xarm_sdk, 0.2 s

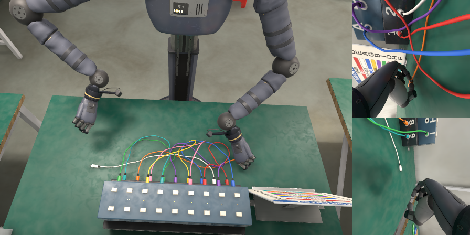R 368 -431 909, 17 -67 -72, 97 24 0, 10, tips 18 30 106, 18 64 107, 6 44 74, -10 40 66, -21 39 60. L 470 291 815, 2 69 -73, -100 3 1, 1, tips 18 -36 106, 18 -59 107, 6 -45 63, -10 -42 56, -22 -42 51. Base. Camera 791 -37 1760, -49 1 -87, -2 100 2
right.set_servo_cartesian([367.8, -431.2, 908.9, 180.0, 43.6, 103.8])
right.set_gripper_position(84)
right.move_thumb(17.7, 29.5, 106.4)
right.move_index(17.6, 64.5, 107.3)
right.move_middle(6.1, 43.7, 74.1)
right.move_ring(-10.3, 40.0, 66.1)
right.move_little(-21.4, 38.7, 59.8)
left.set_servo_cartesian([470.2, 290.9, 814.9, 179.4, 43.5, -92.3])
left.set_gripper_position(13)
left.move_thumb(17.6, -35.6, 106.2)
left.move_index(18.2, -59.1, 107.4)
left.move_middle(6.4, -44.9, 62.9)
left.move_ring(-10.1, -41.7, 56.3)
left.move_little(-21.8, -41.6, 50.8)
base.move(0.0, 0.0, 0.0)

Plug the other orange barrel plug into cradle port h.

right.set_servo_cartesian([367.3, -431.4, 908.6, 179.9, 43.6, 103.8])
right.set_gripper_position(85)
right.move_thumb(17.9, 29.6, 106.3)
right.move_index(17.5, 64.2, 107.2)
right.move_middle(6.1, 43.8, 74.4)
right.move_ring(-10.3, 39.9, 66.1)
right.move_little(-21.2, 38.7, 59.8)
left.set_servo_cartesian([434.4, 275.7, 826.1, 178.0, 42.9, -99.0])
left.set_gripper_position(0)
left.move_thumb(18.7, -46.6, 99.2)
left.move_index(20.6, -48.1, 101.4)
left.move_middle(6.4, -45.2, 61.9)
left.move_ring(-10.2, -42.3, 55.3)
left.move_little(-21.6, -41.9, 50.3)
